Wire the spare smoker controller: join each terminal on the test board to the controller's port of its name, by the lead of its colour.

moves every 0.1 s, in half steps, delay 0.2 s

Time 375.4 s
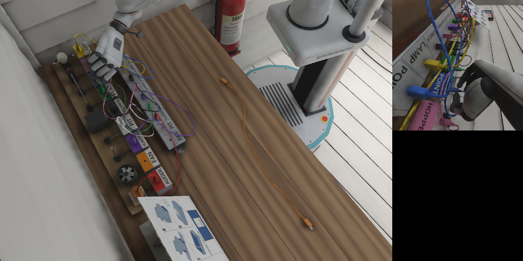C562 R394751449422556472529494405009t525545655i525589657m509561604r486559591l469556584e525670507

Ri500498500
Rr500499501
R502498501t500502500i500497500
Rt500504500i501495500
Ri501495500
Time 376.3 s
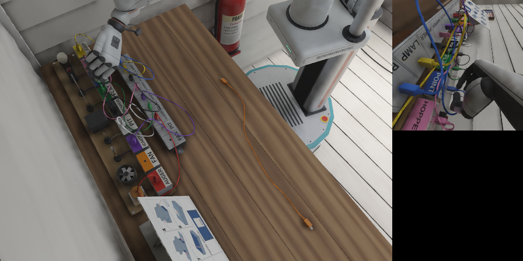C562 R394751449422556473529494405001t525550655i526582657m509562605r486557593l469556585e525669507

Rt500504500i501494500
Rt500504500i500500499
Rt500504498i501495497
Rt502514492i503485491m500500496r500500497l501500497
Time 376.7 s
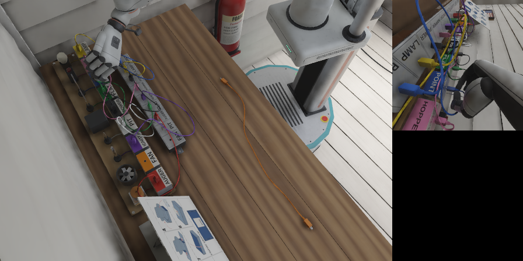C562 R394751449422556473529494405000t525553655i526578658m509562605r486557593l469556585e525669507

Rt503522487i505476486r500500496l501501496
Rt504526484i504475483m500500495r500500496
Ri503477485m500500495r500500496l501501496
Rt504525485r500500496
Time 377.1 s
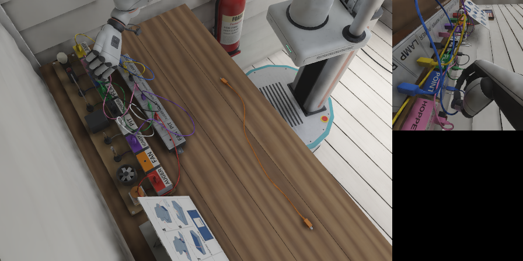C562 R394750449422556473529494404000t524555655i528574655m509562602r486557590l470556582e525669507

Ri505478486m500500496r500501496l501501497
Rm500500496r500501496l500501497
R502502501
R502506501m500500496r499501496l500501497
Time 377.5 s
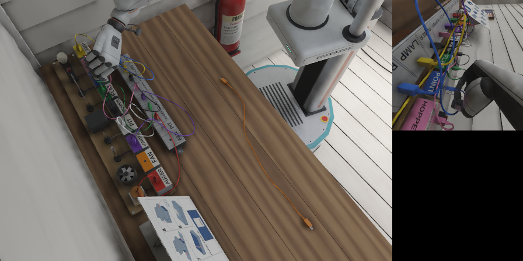C562 R394750449422556473529494404000t524555654i527574655m509562596r486558585l470558578e525669507

R503512502m500500496l500501497
R503518502
R503524502m500501497r500502498l500501498
R503530502
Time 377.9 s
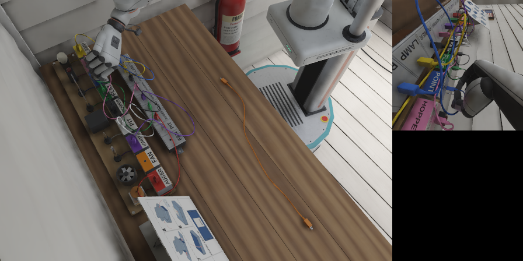C562 R394750449421555473529494405000t524555654i527574655m509562591r486559581l469559574e525670507

R503534502
R502534504
R504538505
R506544506
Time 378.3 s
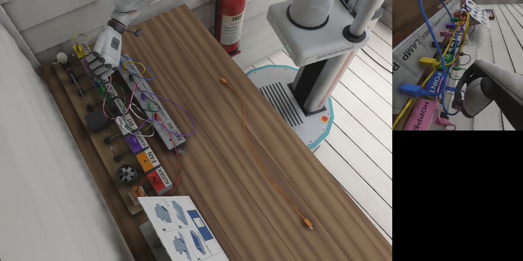C562 R393752448421555472529494404000t523555654i527574654m509563589r486560580l469560572e524671507

R506548506
R506550506
hold
hold
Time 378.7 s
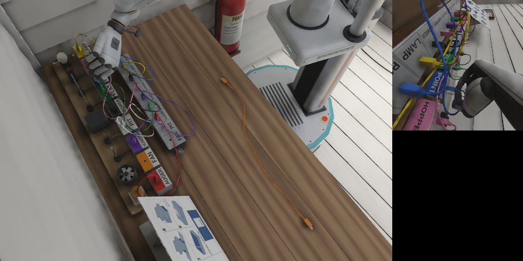C562 R393752448421555472529493404000t523556653i527574654m509563589r486560580l469560572e524672507

R507538504t505521489i504481490m500500501l501499501
R507526504t503508495i501494496m500499506r500499502l501498505
R506516506t502493500i499510501m500499514r500497509l501497509
R506504506t502487501i498516502r500497512l501497509
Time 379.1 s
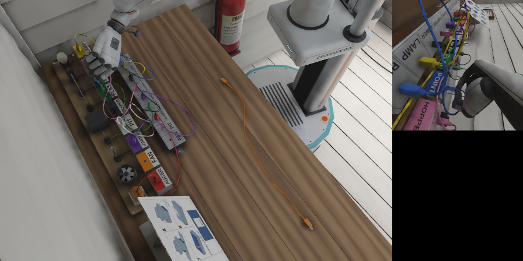C562 R393752448422556473529493404000t523556653i527575654m509563591r486560581l469559574e524672507

R507500504t501485502i497516503m500500505
R503488502t500488502i498511502m499500503r500500506l501499503
R511484505500500500500t500495501i499504501m499500503l500500502
R524484507499502497500
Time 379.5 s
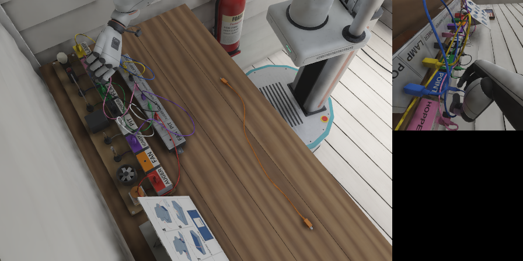C562 R394752449422556473529494404016t524540655i524593656m509562603r486557593l470555584e525670507

R537474513498506496500t500501500i500499500m500500502
R543464517493510496500t500502500i501497500
R542466516486518496500t500503500
R534478514480524497500
